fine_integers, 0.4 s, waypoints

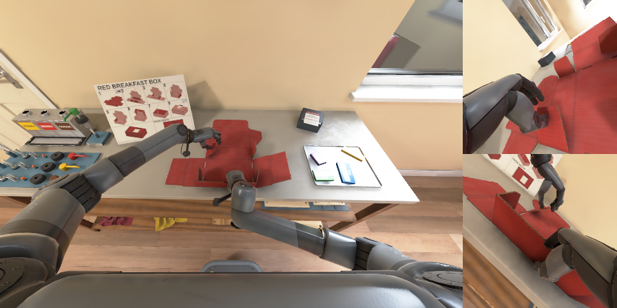R 451 -3 19, 11 2 -99, 98 15 11, 0, tips 17 41 121, 24 56 123, 6 52 124, -13 52 120. L 659 86 62, 20 -32 -93, -48 79 -38, 31, tips 17 -25 123, 26 -72 124, 6 -74 124, -15 -73 121. Base. Head 0 52. Camera 123 0 669, 62 0 -79, 0 -100 0
45118,-325,1907,19932,23266,1327,0,1663,4072,12129,2431,5559,12287,560,5241,12354,-1300,5179,12047,65865,8601,6164,-8118,28707,-5589,3091,1665,-2546,12251,2580,-7175,12424,560,-7398,12415,-1494,-7328,12087,0,0,0,-15,9073

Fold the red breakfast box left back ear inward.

45056,-416,1045,20025,23371,1084,0,2126,6692,10894,2257,3649,11322,560,4011,11712,-1317,5258,12045,65907,6780,4132,-8460,28868,-4859,4383,1732,-1426,12439,2626,-7580,12470,560,-7520,12453,-1492,-7510,12087,-7,-1,-6,-13,9073
